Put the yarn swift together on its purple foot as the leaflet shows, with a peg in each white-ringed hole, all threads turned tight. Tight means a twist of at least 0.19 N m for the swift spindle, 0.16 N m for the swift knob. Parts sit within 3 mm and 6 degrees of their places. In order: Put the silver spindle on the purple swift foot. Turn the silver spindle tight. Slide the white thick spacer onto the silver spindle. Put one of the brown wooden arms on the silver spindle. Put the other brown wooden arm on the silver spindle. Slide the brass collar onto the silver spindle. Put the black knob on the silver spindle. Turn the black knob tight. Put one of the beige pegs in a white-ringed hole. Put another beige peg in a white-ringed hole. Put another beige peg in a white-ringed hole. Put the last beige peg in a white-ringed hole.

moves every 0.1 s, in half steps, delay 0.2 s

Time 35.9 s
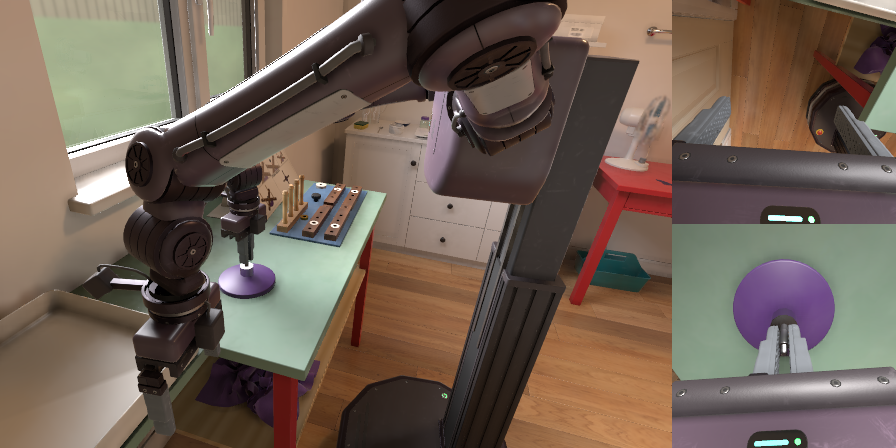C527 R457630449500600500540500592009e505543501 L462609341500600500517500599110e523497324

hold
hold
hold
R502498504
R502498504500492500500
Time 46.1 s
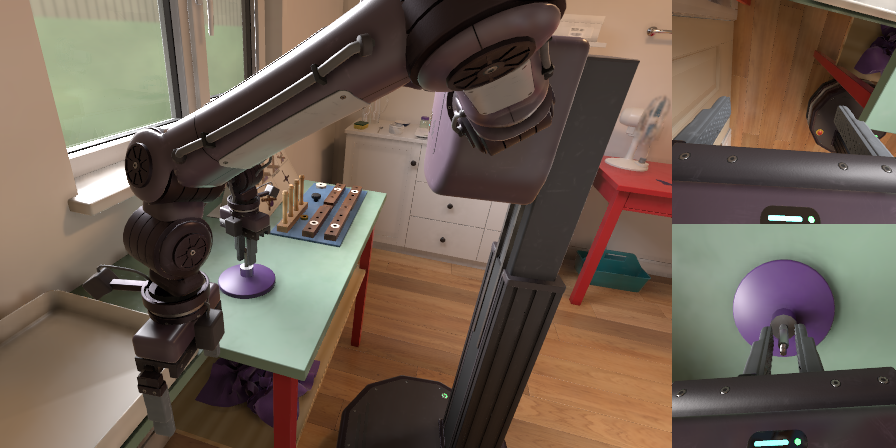C527 R457630449500600500590500456022e502521495 L462609341500600500517500599110e523497324

R504498503500394500500
R503498501500402500500
R503498501500440500500
R504498503500480500500
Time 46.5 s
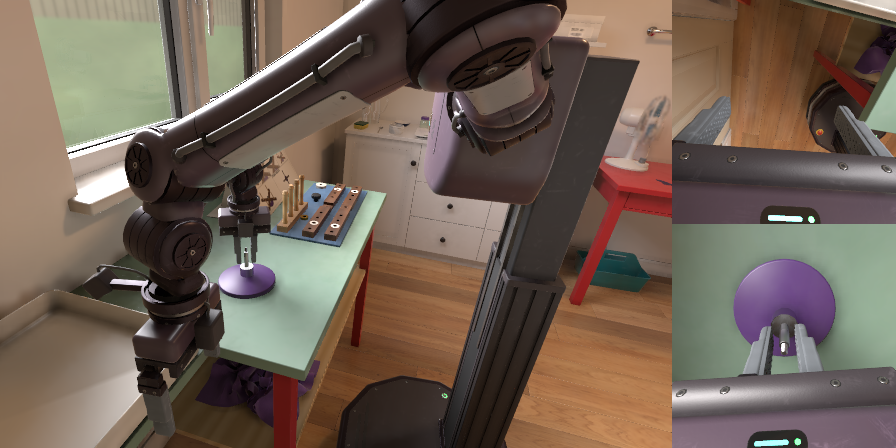C527 R457630449500600500593500536022e503520495 L462609341500600500517500599110e523497324

hold
R502498504500500500478
hold
R503498501
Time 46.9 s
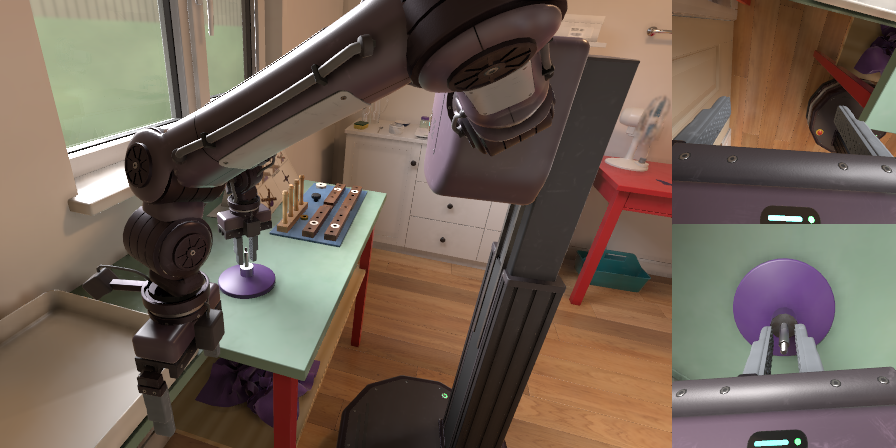C527 R457630449500600500580500560022e503518493 L462609341500600500517500599110e523497324

hold
hold
hold
R503498501500508500500
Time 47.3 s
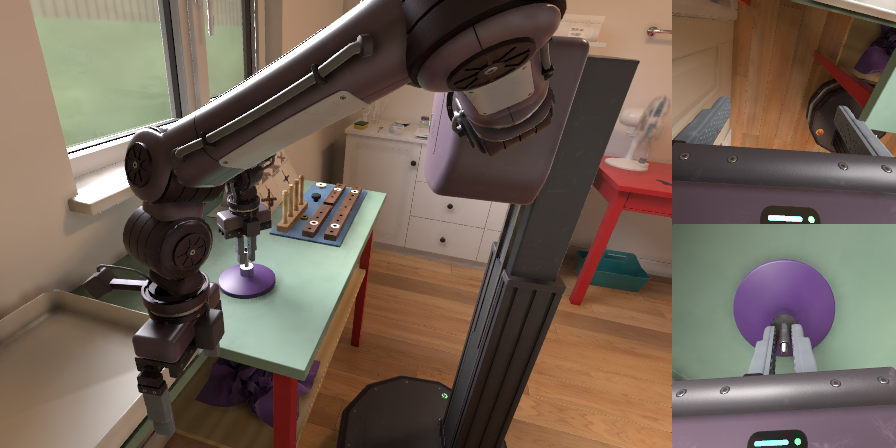C527 R457630449500600501580500560009e503518493 L462609341500600500517500599110e523497324

R503498501498546501500
R503498501498586501500
R503498501498604501500
R503498501498606501500
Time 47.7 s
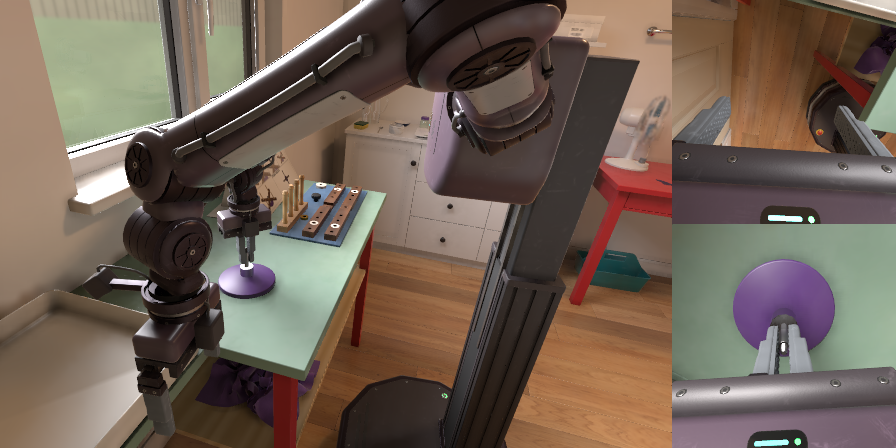C527 R457630449500600500589500546009e503519494 L462609341500600500517500599110e523497324

R503498501498606501500
R503498501498606501500
R503498501498606501500
R503498501498606501500
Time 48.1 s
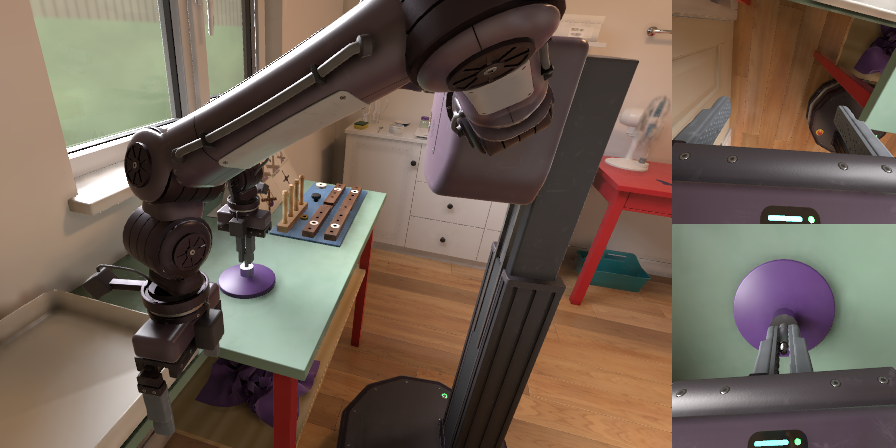C527 R457630449500600501591500458009e503528498 L462609341500600500517500599110e523497324

R503498501498606501500
R503498501498606501500
R503498501498604501500e500514496
R503498501500606500500e503498494
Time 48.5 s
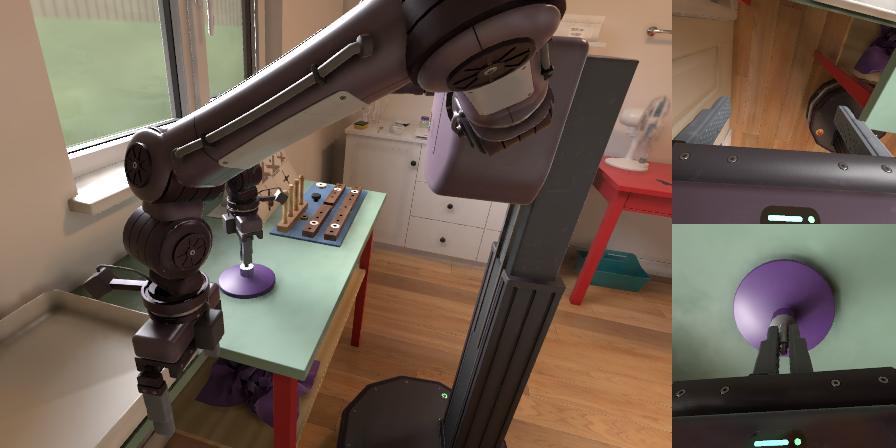C527 R457630449500600500531500405009e503534500 L462609341500600500517500599110e523497324

R504498500501606502500e501500493
R504498500501606502500e502502495
R504498500500606500500e500500491
R504498500500606500500e500502491
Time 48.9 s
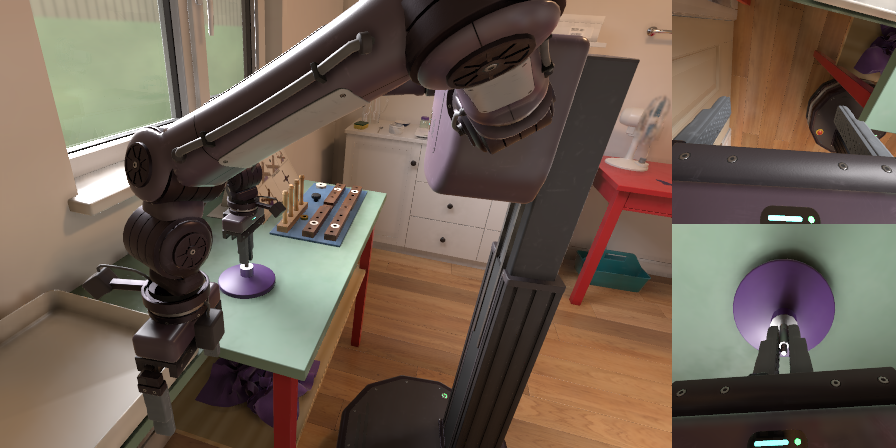C527 R457630449500600500452500412009e503534500 L462609341500600500517500599110e523497324

R504498500500606500500e501504493
R503498501500606500500e499500489
R503498501500606500500e500502491
R502498499500606500500e502504492
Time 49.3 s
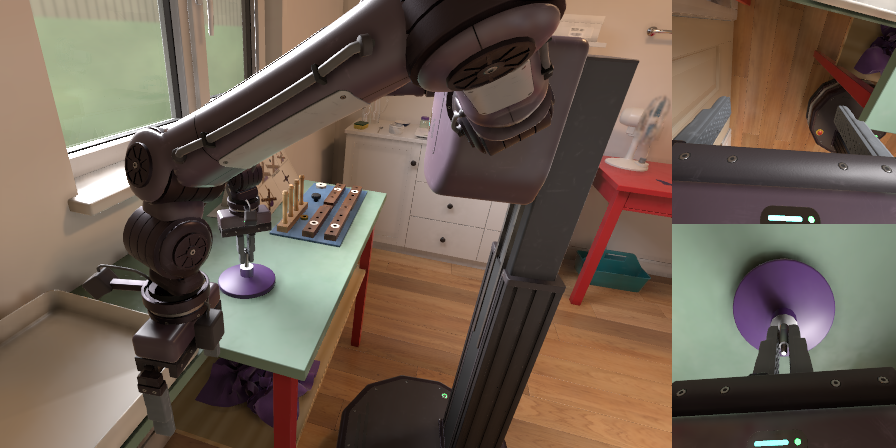C527 R457630449500600500403500476009e503534500 L462609341500600500517500599110e523497324

R502498499500606500500e502500492
R502498499500606500500
R502498499500606500500e504518495
R502498499498608501500
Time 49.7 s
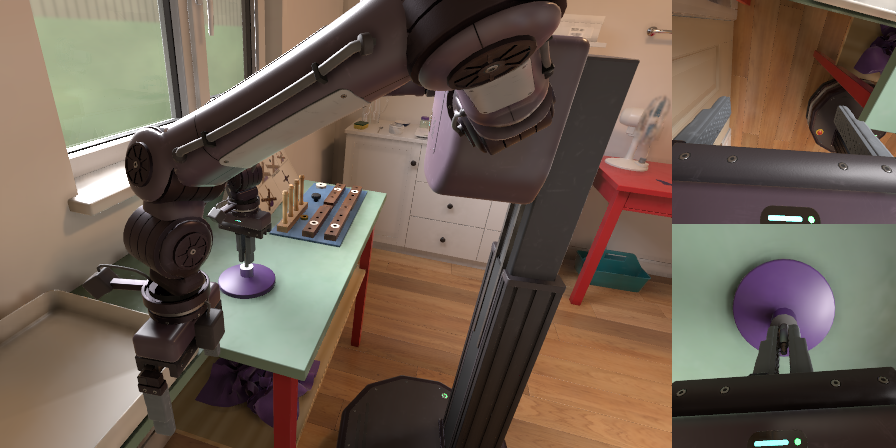C527 R457630449500600500411500546009e503534500 L462609341500600500517500599110e523497324

R502498499498608501500
R502498499500606500500
R502498499500606500500e505518493
R502496499499598503500
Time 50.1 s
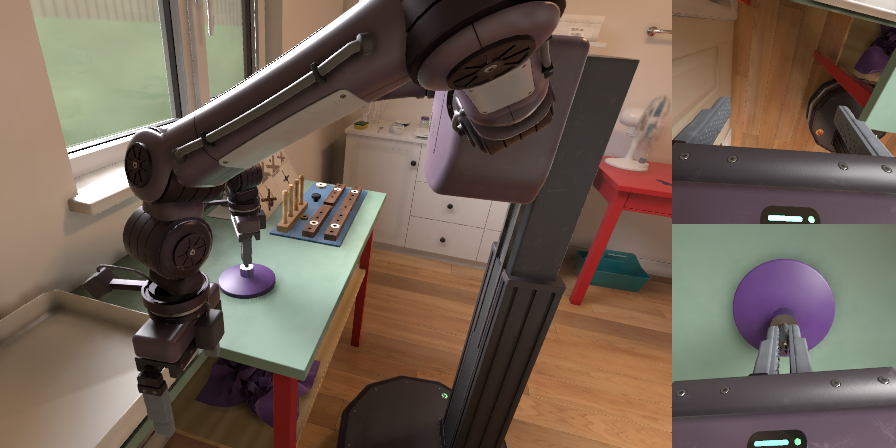C527 R457630449500600500474500596009e504539501 L462609341500600500517500599110e523497324

R503496501499560503500
R503496501500520500500
hold
hold
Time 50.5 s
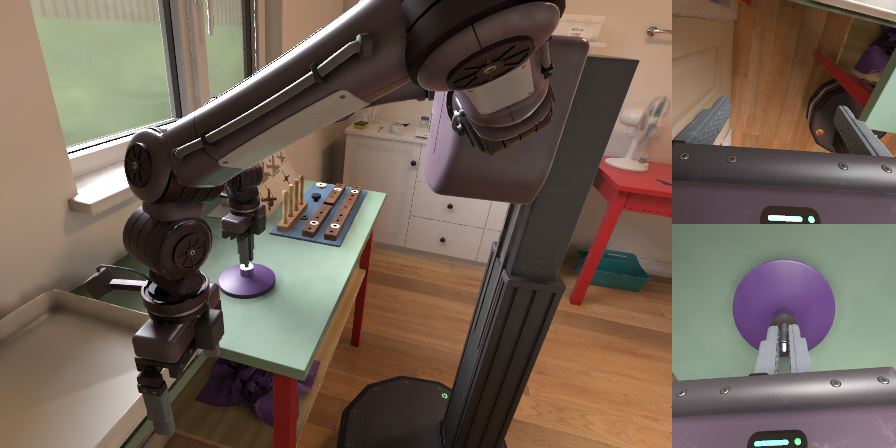C527 R457630449500600500539500592009e505543501 L462609341500600500517500599110e523497324

R503496501500500500513
hold
hold
hold
hold
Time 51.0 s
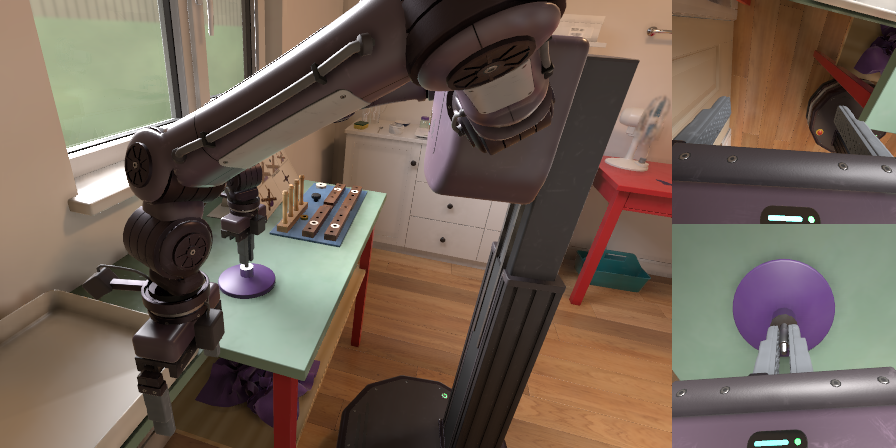C527 R457630449500600500540500592011e505543501 L462609341500600500517500599110e523497324

R502500504
R502500504500492500500
R504498503500454500500
R503498501500414500500
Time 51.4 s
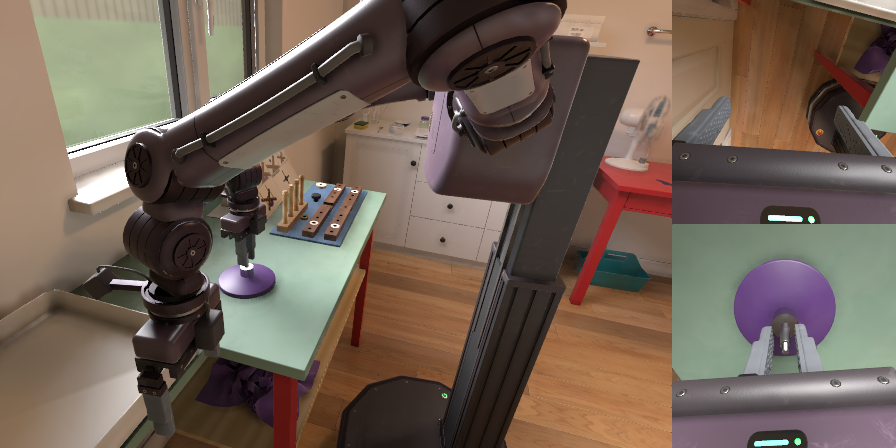C527 R457630449500600500540500592022e505543501 L462609341500600500517500599110e523497324

R503498501498398501500
R504498503498394501500e493476495
R504498503500394500500
R503498501500394500500e494464485
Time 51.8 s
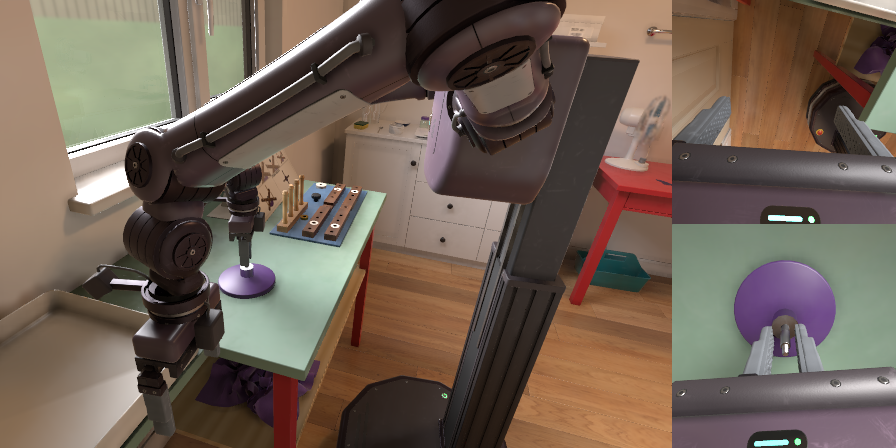C527 R457630449500600500486500599022e505540501 L462609341500600500517500599110e523497324

R503498501500394500500
R504498503501394502500e494464485
R504498503500394500500
R504496503500394500500
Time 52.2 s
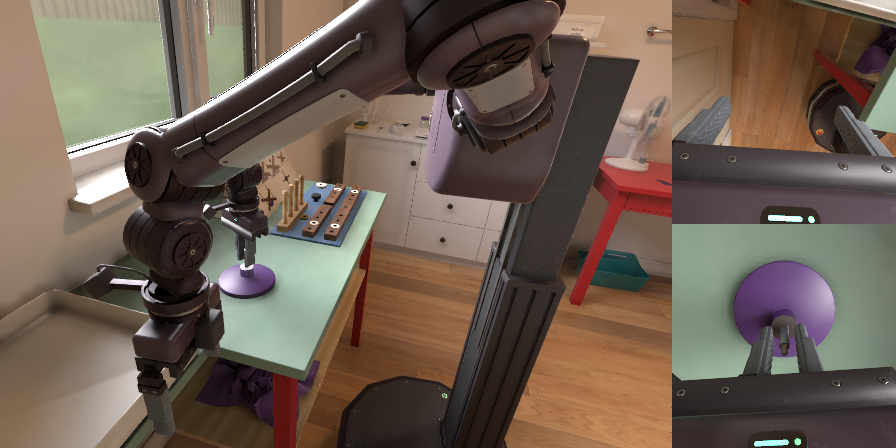C527 R457630449500600500412500548022e503531499 L462609341500600500517500599110e523497324

R503498501500394500500
R503498501500394500500
R501498502500394500500
R504498503500394500500
